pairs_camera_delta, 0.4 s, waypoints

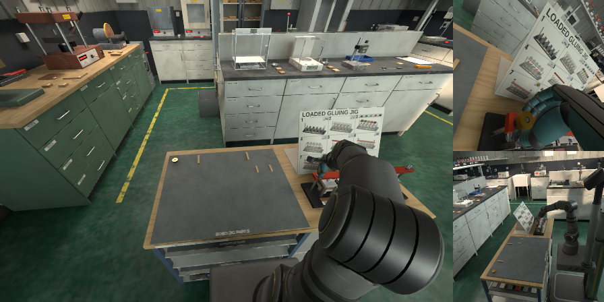R 363 85 644, 0 76 65, 47 -58 67, 29, tips 12 18 105, 18 60 105, 3 60 106. Base. Camera 633, 0 -75 -67

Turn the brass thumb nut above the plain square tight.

position x=+1 y=-2 z=+0 rotation rx=+0.5 ry=-35.9 rz=-31.6 thumb thumb_x=+0 thumb_y=+0 thumb_z=+0 index index_x=+0 index_y=+0 index_z=+0 middle middle_x=+0 middle_y=+0 middle_z=+0 | base forward=+0 left=+0 turn_left=+0.0
